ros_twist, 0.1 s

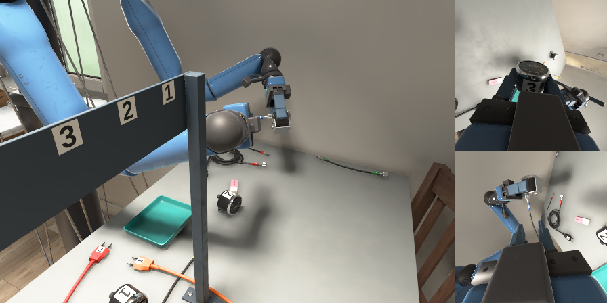R 524 12 268, -5 95 -31, 25 -29 -92, 30. L 576 178 221, 35 -69 -63, 20 -61 77, 56. Base. Camera 702 -648 558, -29 83 -48, 94 34 2

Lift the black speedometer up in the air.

right_twist: {linear: {x: -0.012, y: 0.029, z: 0.041}, angular: {x: 0.88, y: 0.83, z: 0.06}}
right_gripper: {position: 0.030}
left_twist: {linear: {x: -0.019, y: -0.132, z: 0.061}, angular: {x: -1.06, y: -0.52, z: 0.24}}
left_gripper: {position: 0.047}
cmd_vel: {linear: {x: 0.000, y: 0.000}, angular: {z: 0.00}}
